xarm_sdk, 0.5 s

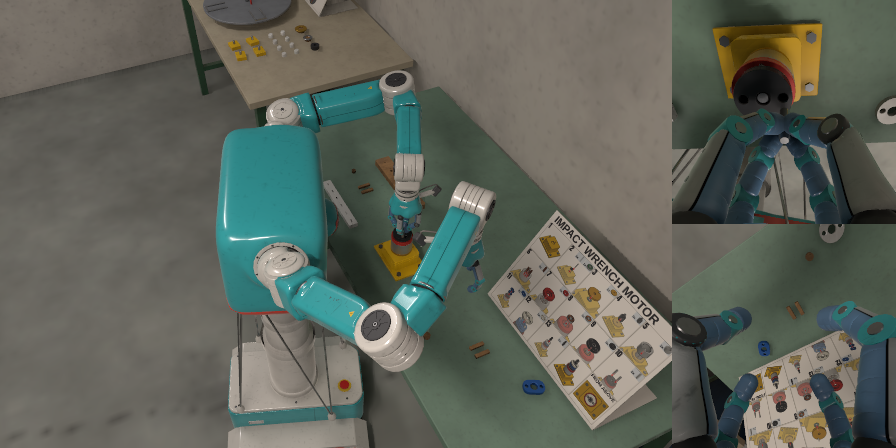R 397 -302 334, 0 0 -100, 83 56 0, 65, tips 0 -39 123, 39 0 123, 0 39 123, -39 0 123. L 343 6 152, 0 -1 -100, 89 -46 0, 3, tips 0 7 123, 7 0 123, 0 -9 123, -9 0 123. Base. Camera 105 -1058 1329, 4 68 -73, 100 -7 -2
right.set_servo_cartesian([397.5, -302.1, 333.6, -179.9, -0.1, 124.2])
right.set_gripper_position(439)
right.move_thumb(0.0, -39.1, 122.7)
right.move_index(39.4, 0.0, 122.8)
right.move_middle(0.0, 39.4, 123.0)
right.move_ring(-39.4, 0.0, 122.9)
left.set_servo_cartesian([343.2, 6.1, 151.5, 179.8, 0.3, 62.3])
left.set_gripper_position(19)
left.move_thumb(0.0, 7.5, 122.7)
left.move_index(7.1, 0.0, 122.7)
left.move_middle(0.0, -8.8, 122.9)
left.move_ring(-9.3, 0.0, 122.8)
base.move(0.0, 0.0, 0.0)

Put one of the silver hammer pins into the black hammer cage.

right.set_servo_cartesian([397.5, -302.3, 333.5, -179.9, -0.1, 124.2])
right.move_thumb(0.0, -39.3, 122.7)
right.move_index(39.0, 0.0, 122.8)
right.move_middle(0.0, 39.5, 123.1)
right.move_ring(-38.9, 0.0, 123.0)
left.set_servo_cartesian([351.8, 9.1, 150.1, 179.8, 0.4, 62.3])
left.set_gripper_position(0)
left.move_thumb(0.0, -0.7, 118.2)
left.move_index(-5.4, 0.0, 115.3)
left.move_middle(-2.0, 4.2, 116.0)
left.move_ring(4.7, 0.0, 114.8)
